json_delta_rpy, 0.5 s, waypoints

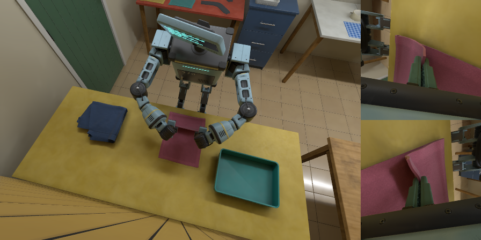R 453 -78 54, -63 0 -78, -78 0 63, 3. L 451 124 52, -64 0 -77, 77 1 -64, 3. Base. Camera 962 65 1126, -46 -9 -88, -23 97 3

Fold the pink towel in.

{"right": {"position": {"x": 15.2, "y": 0.2, "z": -17.7}, "rotation": {"roll": 0.0, "pitch": 5.4, "yaw": 0.0}, "grip": 0.00}, "left": {"position": {"x": 15.4, "y": 0.8, "z": -18.3}, "rotation": {"roll": 0.1, "pitch": 5.5, "yaw": 0.1}, "grip": 0.00}, "base": {"forward": -0.1, "left": 0.2, "turn_left": 0.0}}
